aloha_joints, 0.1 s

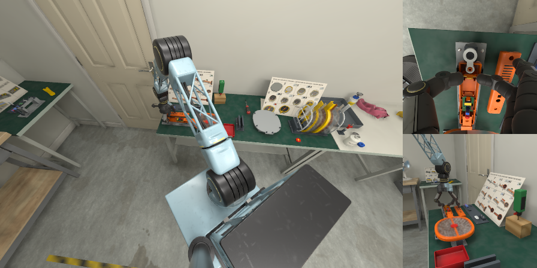R joints 5 54 4 90 -5 37 41, 790 -25 47, -1 1 -100, 77 -64 -2, 24, tips 0 -24 158, 30 95 176, 0 23 160, -30 94 177. Torso joints 572. Camera 0 164 912, 47 -32 -82, -55 -83 0
[0.087, 0.942, 0.071, 1.573, -0.079, 0.645, 0.714, 0.16, 0.000, -0.024, 0.158, 0.030, 0.095, 0.176, 0.000, 0.023, 0.160, -0.030, 0.094, 0.177, 0.572]

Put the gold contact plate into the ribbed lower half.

[0.091, 0.938, 0.077, 1.573, -0.086, 0.649, 0.719, 0.17, 0.000, -0.024, 0.158, 0.030, 0.095, 0.176, 0.000, 0.024, 0.161, -0.030, 0.094, 0.177, 0.572]
